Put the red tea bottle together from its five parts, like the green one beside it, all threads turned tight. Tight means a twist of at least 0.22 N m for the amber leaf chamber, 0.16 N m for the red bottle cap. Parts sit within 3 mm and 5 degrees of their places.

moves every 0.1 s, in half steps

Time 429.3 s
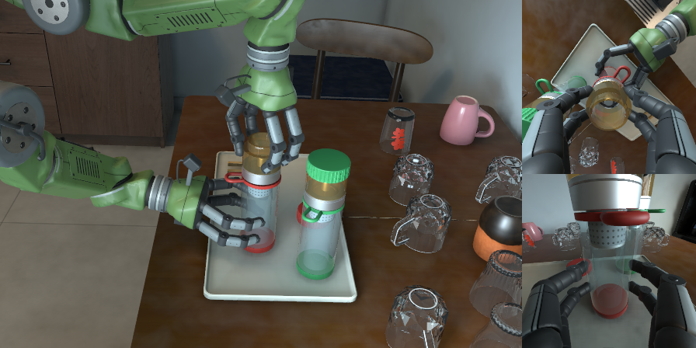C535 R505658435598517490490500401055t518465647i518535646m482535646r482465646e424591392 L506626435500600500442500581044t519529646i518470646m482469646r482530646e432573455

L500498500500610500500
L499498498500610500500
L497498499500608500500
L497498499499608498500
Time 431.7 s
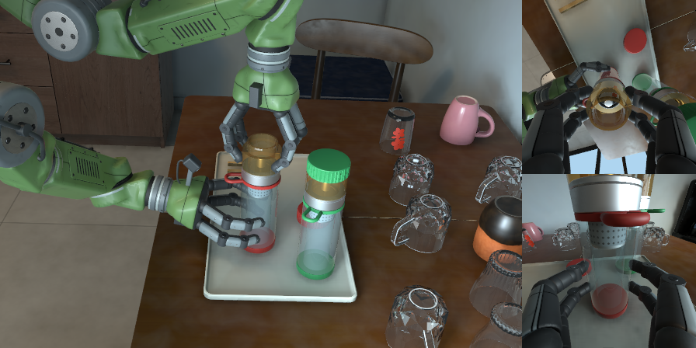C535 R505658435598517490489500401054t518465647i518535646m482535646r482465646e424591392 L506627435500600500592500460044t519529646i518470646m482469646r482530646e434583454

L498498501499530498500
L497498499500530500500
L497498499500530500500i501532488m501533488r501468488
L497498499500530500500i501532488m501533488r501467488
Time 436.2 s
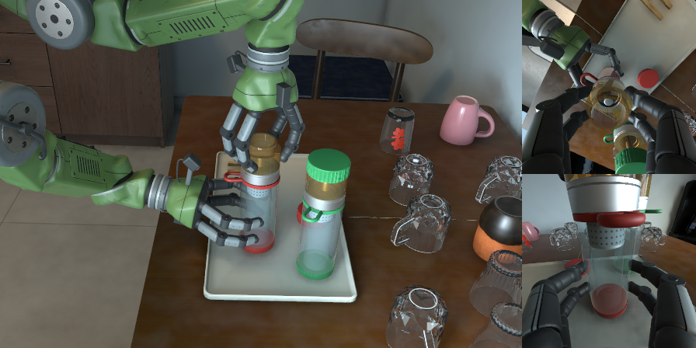C535 R505658435598518487487500401054t518464647i518534646m482534646r482464647e424592393 L506627435499600499582501558045t519530646i518469646m482471646r482529646e433579455

hold
L497498499500508500500
L497498499500514500500
L498498501500518500500
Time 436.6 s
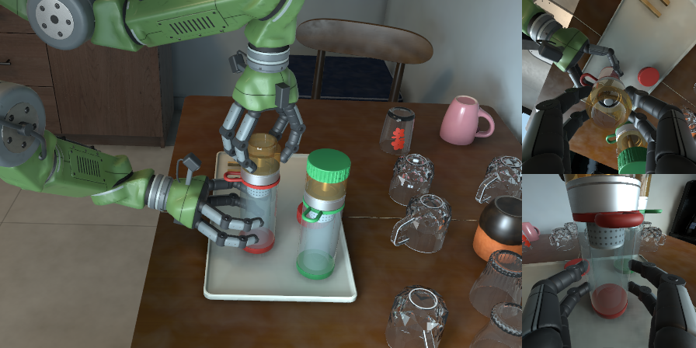C535 R505658435598518487487500401054t518464647i518534646m482534645r482464647e424592392 L506627435499600499585501553045t520530646i518469646m482471646r482529646e433579455

L498498501500520500500
L497498499500522500500
L497498499500522500500
R497498499500498500500i500470492m500469492r500536488 L497498499500494500500
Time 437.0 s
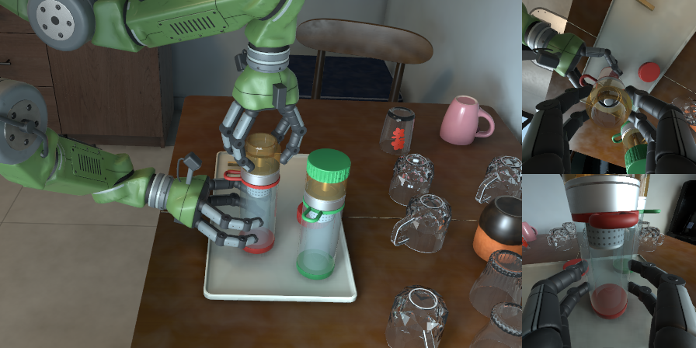C535 R505658434597518485485499401054t518464647i518534645m482534645r482463647e425591393 L506627435499600499590501544045t520530646i518469646m482471646r482529646e433579455

hold
hold
hold
Li501534488m501530489r501470489
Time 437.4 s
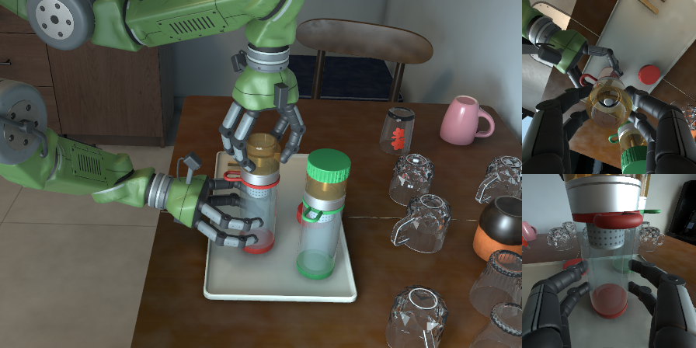C535 R505658434597518485485499401054t518464647i518534646m482534645r482464647e424591393 L506627435499600499587501550045t520530646i518469646m482471646r482529646e433579455

L498498501500506500500i501534488m501530489r501470490
L498498501500512500500i501534488m501530489r501470490
L500498500500514500500i501534488m501530489r501470490
Li501534487m501530489r501470489
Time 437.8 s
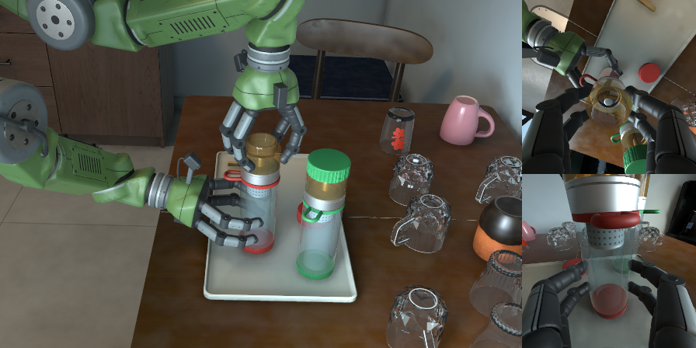C535 R505658434597518485485499401054t518464647i518534646m482534645r482464647e425591394 L506627435499600499589501546045t520530646i518469646m482471646r482529646e433579455

Li502534487m502530489r502470489
Li502534488m502530489r502470489
L497498499502506499500i502534488m502530489r502470490
Li502534488m502530489r502470490
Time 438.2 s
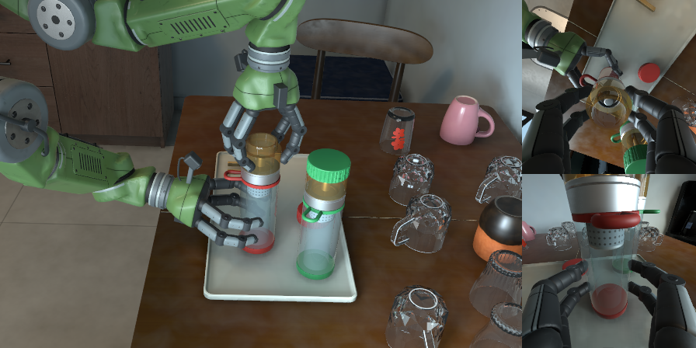C535 R505658434597518484484499401054t518464647i518534646m482534645r482464647e425591394 L506627435499600499589501545045t520530646i518469646m482471646r482529646e433579455

Li502534488m502530489r502470490
Lt499489497i501518496m501516496r501484496
Lt500500499i500501500m500501500r500499500
Lt500501500i500499500m500499500r500501500
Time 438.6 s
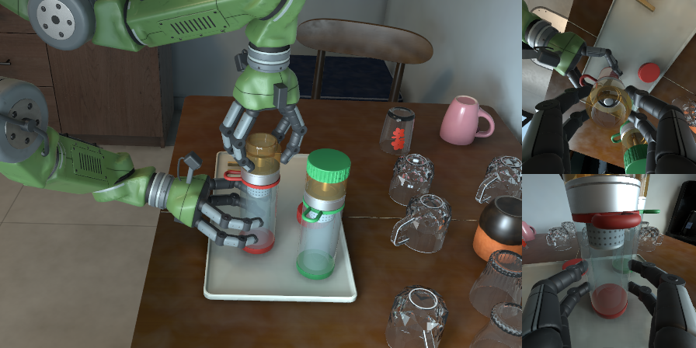C535 R505658434597518484484499401054t518464647i518534646m482534645r482464647e425591394 L506627435499600499589501545048t520531646i518467647m482470646r482530646e433579454

Lt500502500i500499500m500499500r500501500
Lt499502500i500499500m500498500r500502500
Lt499502500i500499500m500498500r500503500
Lt499508500i500494499m500492500r500508500
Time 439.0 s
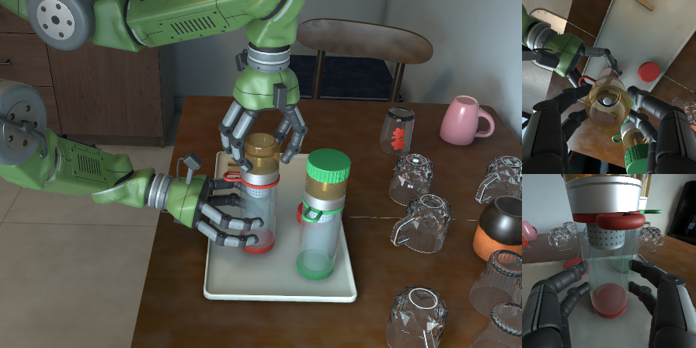C535 R505658435597518486486499401054t518464647i518535646m482535645r482464647e424591393 L506627435499600500590501543053t520533646i518464647m482467646r482532646e434579454

Li500493499m500491500r500508500
Li500495499m500491500
Ri500467491 Li500499500m500496500
Lt499500501m500500501
